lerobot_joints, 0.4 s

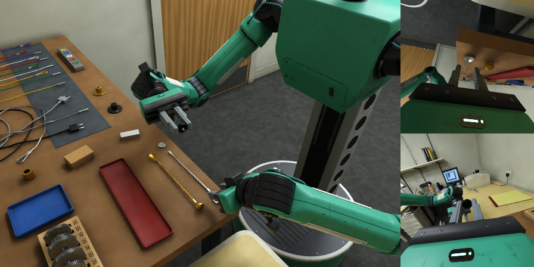R joints 38 18 -24 100 -80 59 -43, 621 -7 215, 13 99 0, 99 -13 -7, 22. L joints 44 37 -45 103 -91 71 -43, 572 83 38, 2 -74 -67, 100 2 0, 31. Torso joints 546. Camera 917 463 651, -46 -62 -64, -80 60 1
{"right_j1.pos": 38.0, "right_j2.pos": 18.2, "right_j3.pos": -23.8, "right_j4.pos": 99.5, "right_j5.pos": -79.9, "right_j6.pos": 59.0, "right_j7.pos": -43.2, "right_grip.pos": 20, "left_j1.pos": 43.6, "left_j2.pos": 37.5, "left_j3.pos": -45.2, "left_j4.pos": 103.0, "left_j5.pos": -90.8, "left_j6.pos": 71.1, "left_j7.pos": -43.2, "left_grip.pos": 29, "t1.pos": 546.2}

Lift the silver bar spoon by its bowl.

{"right_j1.pos": 38.1, "right_j2.pos": 18.2, "right_j3.pos": -23.8, "right_j4.pos": 99.5, "right_j5.pos": -79.9, "right_j6.pos": 59.0, "right_j7.pos": -43.1, "right_grip.pos": 0, "left_j1.pos": 42.3, "left_j2.pos": 37.0, "left_j3.pos": -44.6, "left_j4.pos": 102.6, "left_j5.pos": -91.7, "left_j6.pos": 71.1, "left_j7.pos": -44.0, "left_grip.pos": 29, "t1.pos": 545.7}
